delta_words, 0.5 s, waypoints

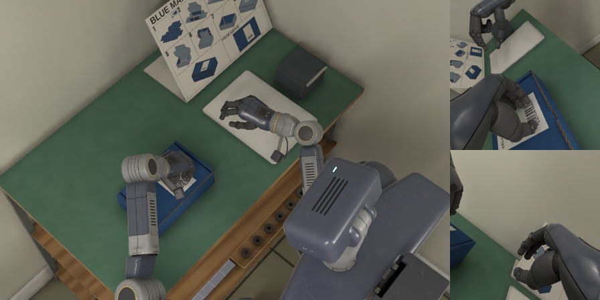R 37 1466 995, -63 71 31, -64 -71 31, 21, tips 15 29 125, 24 64 125, 6 65 126, -10 40 66, -21 39 60. L -94 1515 820, 0 100 0, -66 0 -75, 30, tips 15 -24 125, 21 -69 126, 4 -69 126, -12 -70 122, -27 -72 109. Base. Camera 1604, 2 85 52, 100 -2 0

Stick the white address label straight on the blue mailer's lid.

R right 0 open 1t500500500i500500500r500500500l500500499 L down 13 near 1 tipaway 0t500500499i500500500m500499500l500500500 B500500500
